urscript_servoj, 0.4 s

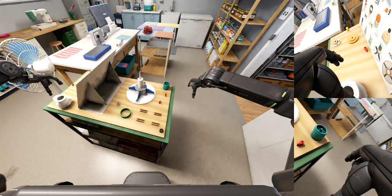R joints 85 61 -92 104 -123 59 -128, 574 -278 154, 0 0 -100, 100 0 0, 61, tips 13 -11 103, 12 89 104, 6 37 62, -8 34 56, -18 32 50. L joints 107 72 -118 64 113 -49 -10, 561 543 189, -4 -13 -99, -100 -5 4, 81, tips 12 10 103, 20 -88 104, 5 -88 105, -8 -34 56, -18 -33 50. Torso joints 772. Base. Head 0 49. Camera 132 1 589, 66 0 -75, 0 -100 0
servoj([1.4759, 1.0703, -1.6052, 1.8115, -2.1459, 1.0224, -2.2277]) # right
rq_move(61) # right
set_thumb([0.013, -0.011, 0.103]) # right
set_index([0.012, 0.089, 0.104]) # right
set_middle([0.006, 0.037, 0.062]) # right
set_ring([-0.008, 0.034, 0.056]) # right
set_little([-0.018, 0.032, 0.050]) # right
servoj([1.8761, 1.2605, -2.0656, 1.1222, 1.9741, -0.8466, -0.1748]) # left
rq_move(0) # left
set_thumb([0.012, 0.010, 0.103]) # left
set_index([0.020, -0.088, 0.104]) # left
set_middle([0.005, -0.088, 0.105]) # left
set_ring([-0.008, -0.034, 0.056]) # left
set_little([-0.018, -0.033, 0.050]) # left
set_torso([0.772])
set_base([0.000, 0.000, 0.0000])
set_head([-0.0017, 0.8484])

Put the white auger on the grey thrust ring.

servoj([1.4758, 1.0714, -1.6052, 1.8129, -2.1457, 1.0224, -2.2275]) # right
set_ring([-0.008, 0.034, 0.055]) # right
set_little([-0.018, 0.032, 0.049]) # right
servoj([1.6269, 1.1504, -2.0266, 0.8740, 2.0689, -0.7116, -0.3589]) # left
set_thumb([0.012, 0.009, 0.104]) # left
set_middle([0.005, -0.089, 0.106]) # left
set_little([-0.018, -0.033, 0.049]) # left
set_base([0.000, 0.000, -0.0001])
set_head([0.0000, 0.8484])
